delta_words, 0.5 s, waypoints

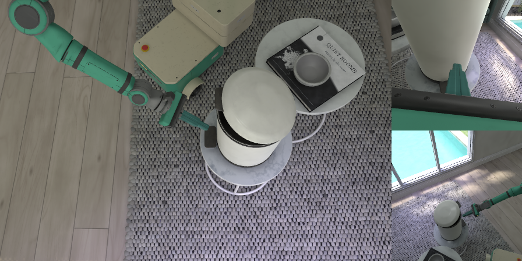R -41 1114 367, 79 54 -30, -37 2 -93, 0. Camera 1740, -6 95 30, 100 7 0

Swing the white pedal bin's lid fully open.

R left 3 up 95 near 4 tipnear 5 ccw 8 tipright 14 open 1
